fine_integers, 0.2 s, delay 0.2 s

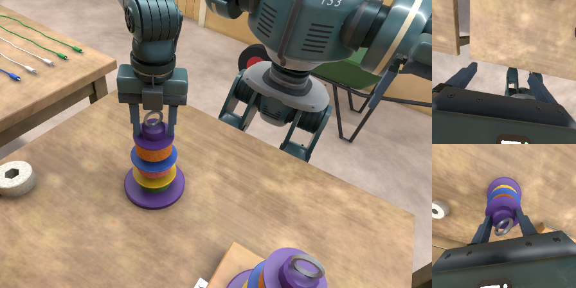R 500 -114 187, 2 0 -100, -61 80 -1, 53. L 303 280 303, 0 0 -100, 0 -100 0, 110. Base. Camera 814 147 567, -65 -27 -71, -50 86 14
50009,-11364,18657,-9981,29624,-88,5298,30270,27962,30301,31413,4,0,11000,0,0,0

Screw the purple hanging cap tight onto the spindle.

50039,-11357,18562,-6931,30490,-106,1298,30274,27965,30298,31412,4,-1,11000,-12,-2,-1
